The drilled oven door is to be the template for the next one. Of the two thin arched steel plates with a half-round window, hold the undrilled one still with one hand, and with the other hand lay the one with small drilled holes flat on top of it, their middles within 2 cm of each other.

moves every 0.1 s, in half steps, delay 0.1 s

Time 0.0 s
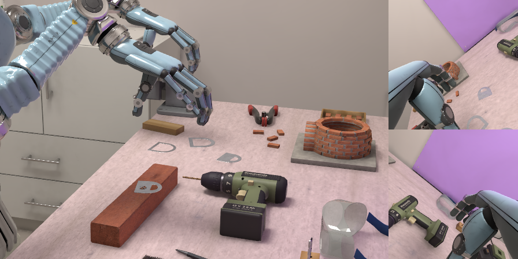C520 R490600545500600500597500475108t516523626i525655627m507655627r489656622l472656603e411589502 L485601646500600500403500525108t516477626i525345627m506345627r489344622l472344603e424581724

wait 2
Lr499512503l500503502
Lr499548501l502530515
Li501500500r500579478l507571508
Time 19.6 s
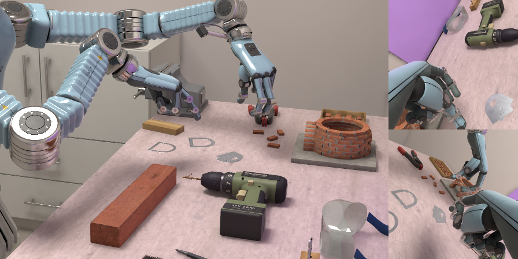C520 R487625610501600500594499533000t534619585i532667627m506563569r490558562l479557557e428610531 L537621636484596522442473577045t516442628i526381627m507380627r490437572l479439563e459586684

hold
L500500500
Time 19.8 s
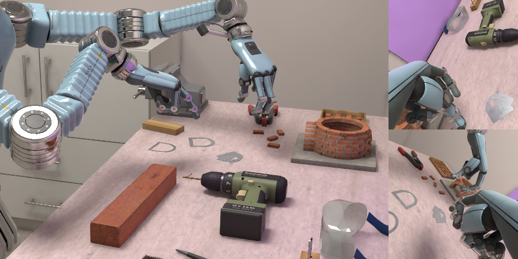C520 R487624610500600500594500533000t534619585i532667627m506563569r490558562l479557557e428609531 L537621636484596522442473577045t516442628i526381627m507380627r490437572l479439563e459585684

hold
hold
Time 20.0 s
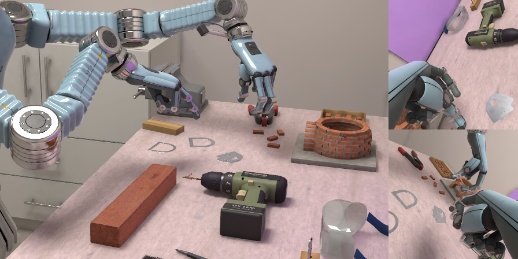C520 R487624610500600500594500533000t534619585i532667627m506563569r490558562l479557557e428609531 L537621636484596522442473577045t516442628i526381627m507380627r490437572l479439563e459585684

hold
hold
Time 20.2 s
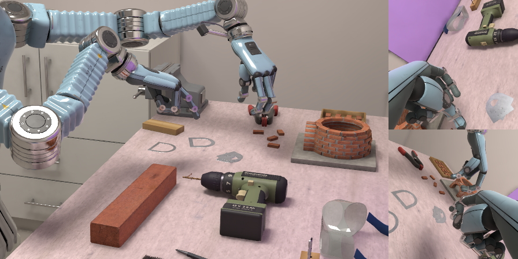C520 R487624610500600500594500533000t534619585i532667627m506563569r490558562l479557557e428609531 L537621636484596522442473577045t516442628i526381627m507380627r490437572l479439563e459585684

hold
hold
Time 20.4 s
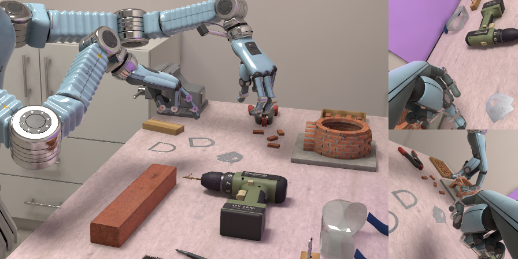C520 R487624610500600500594500533000t534619585i532667627m506563569r490558562l479557557e428609531 L537621636484596522443473577045t516442628i526381627m507380627r490437572l479439563e459585684

done
